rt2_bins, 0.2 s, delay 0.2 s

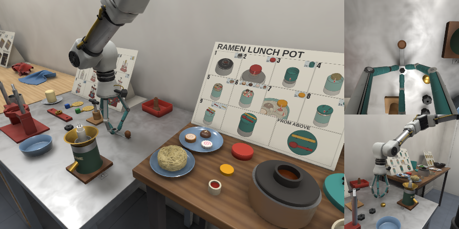R 490 131 21, 0 0 -100, -87 49 0, 20, tips 0 -15 199, 15 9 199, -14 9 199. Camera 85 -437 441, 72 51 -47, 58 -81 0

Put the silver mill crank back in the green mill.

0 110 119 155 133 131 139 247 128 128 128 128 128 128 128 128 128
